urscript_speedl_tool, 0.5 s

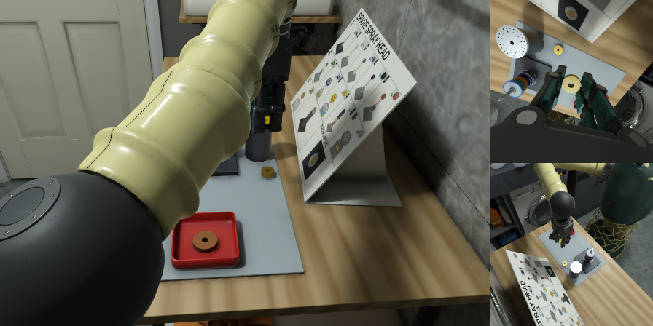R 42 359 633, 0 100 1, 21 1 -98, 29. Camera 540, 1 59 81, 100 -2 0

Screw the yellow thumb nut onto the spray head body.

speedl(in_tool([-0.112, -0.181, -0.025, 0.00, 0.00, -0.82]), a=5)
rq_move(202)
